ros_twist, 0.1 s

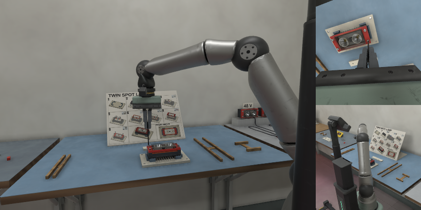R 376 412 144, 0 0 -100, 17 99 0, 4. Base. Camera -338 483 318, 98 -16 -13, -16 -99 -3

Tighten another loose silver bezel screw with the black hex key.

twist: {linear: {x: 0.000, y: 0.000, z: 0.000}, angular: {x: 0.00, y: 0.00, z: 2.03}}
gripper: {position: 0.000}
cmd_vel: {linear: {x: 0.000, y: 0.000}, angular: {z: 0.00}}
